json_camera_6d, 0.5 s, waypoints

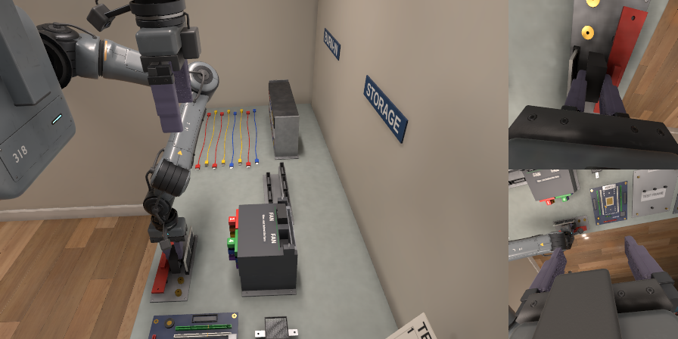R -118 -95 504, 4 82 58, 2 58 -82, 94. L -235 246 956, 4 81 58, -100 5 0, 24. Base. Camera 806, -4 -82 -58
{"right": {"position": [-0.118, -0.095, 0.504], "rotation": [0.999, -0.046, -0.008, 0.021, 0.577, -0.816], "gripper": 0.094}, "left": {"position": [-0.235, 0.246, 0.956], "rotation": [0.030, 0.579, -0.815, -0.999, 0.049, -0.002], "gripper": 0.024}, "base": [0.000, 0.000, 0.000]}

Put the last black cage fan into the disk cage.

{"right": {"position": [-0.118, -0.095, 0.504], "rotation": [0.999, -0.047, -0.008, 0.021, 0.577, -0.816], "gripper": 0.094}, "left": {"position": [-0.204, 0.132, 0.866], "rotation": [0.030, 0.576, -0.817, -0.999, 0.051, -0.001], "gripper": 0.016}, "base": [0.000, 0.000, 0.000]}
